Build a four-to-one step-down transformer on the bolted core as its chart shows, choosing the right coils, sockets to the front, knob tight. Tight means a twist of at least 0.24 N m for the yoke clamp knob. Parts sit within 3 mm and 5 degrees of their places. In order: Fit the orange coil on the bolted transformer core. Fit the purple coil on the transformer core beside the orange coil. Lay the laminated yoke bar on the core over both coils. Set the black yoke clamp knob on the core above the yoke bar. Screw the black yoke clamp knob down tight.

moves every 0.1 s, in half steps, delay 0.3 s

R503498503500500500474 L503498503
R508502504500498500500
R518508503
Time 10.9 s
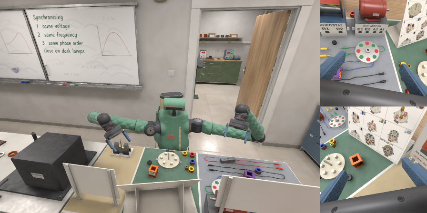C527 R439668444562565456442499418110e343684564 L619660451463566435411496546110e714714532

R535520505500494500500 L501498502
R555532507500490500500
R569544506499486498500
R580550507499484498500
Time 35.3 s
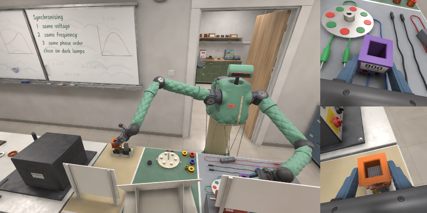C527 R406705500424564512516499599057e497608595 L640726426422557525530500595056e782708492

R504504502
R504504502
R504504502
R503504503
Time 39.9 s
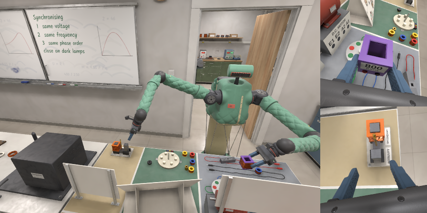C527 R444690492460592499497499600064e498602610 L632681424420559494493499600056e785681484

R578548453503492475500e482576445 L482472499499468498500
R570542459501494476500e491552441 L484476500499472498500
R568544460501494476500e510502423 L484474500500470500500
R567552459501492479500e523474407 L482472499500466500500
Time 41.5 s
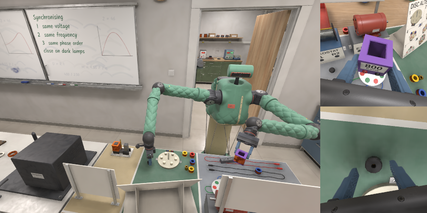C527 R478726468500600500483500599064e496618584 L617666421451562439422500563056e766659477

R499494506
hold
hold
R502494506
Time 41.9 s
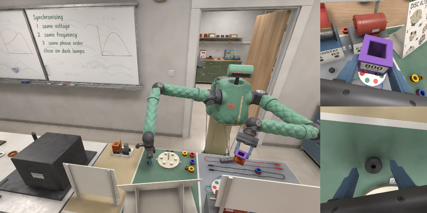C527 R478726468500600500483500599064e495618585 L617666421451562439422500563056e766659477

hold
hold
R500504503
R501512502501502502500
R501516502
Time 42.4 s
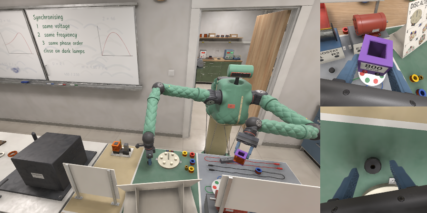C527 R478726469500600500483500599064e495618585 L617666421451562439422500563056e766659477

R501514502
R501508504
hold
hold
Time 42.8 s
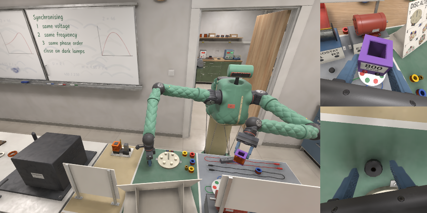C527 R478729468500600500484500599064e496618583 L617666421451562439422500563056e766659477

hold
hold
R503496503500500500460
R501498504500500500460
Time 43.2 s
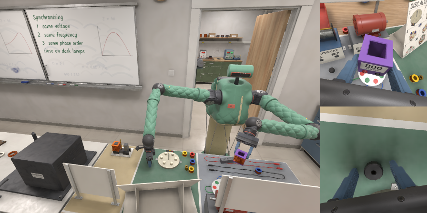C527 R477730468500600500484500599064e496619582 L617666421451562439422500563056e766659477

R501498504500500500460
R502496506500500500460
R504494505498500501461
hold
hold
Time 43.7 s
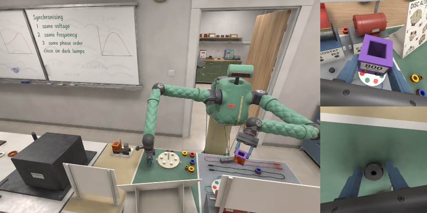C527 R477731468500600501484499599035e496619582 L617666421451562439422500563056e766659477

hold
hold
R500482503
R501466504
R501442504
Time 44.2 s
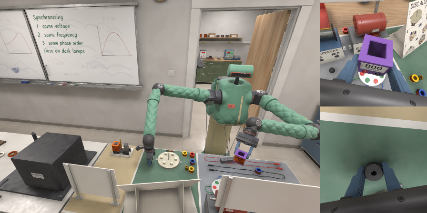C527 R478731468500600500484500599035e496619582 L617666421451562439422500563056e766659477

R501422504
R498404507498498501500e503480507
R493398511497494505500e503480516
R485414517493488511500e497494525
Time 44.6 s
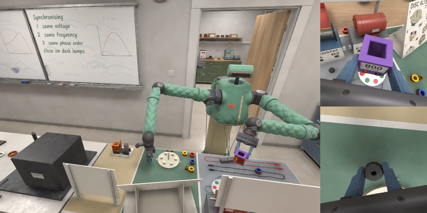C527 R477720468499600500484500599035e496615586 L617666421451562439422500563056e766659477

R479436522490482516500e489516537
R473454524488478520500e494504533
R472458523486476521500e509460524
R473458524486476521500e515446522
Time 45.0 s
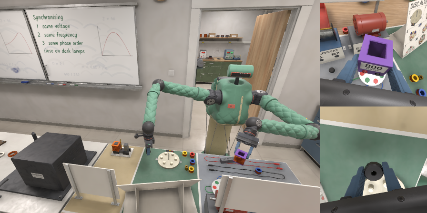C527 R474703471492600494475504597035e494615598 L617666421450562439422500563056e766659477

R472458525485476523500e509466531 L507494502498500501500
R472460525485476523500e503484536
R472460525486476521500e503488536 L500494503
R470462524486474521500e505486535
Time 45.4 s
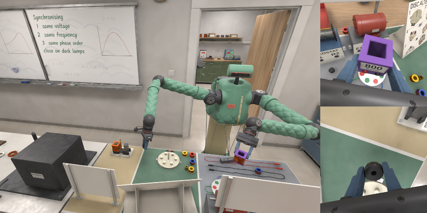C527 R468696475480596483459508591035e496607605 L617666421451562439422500563056e766659477

R472464523485474523500
R475458523485474523500
R476458524484474521500
R475458523484476521500
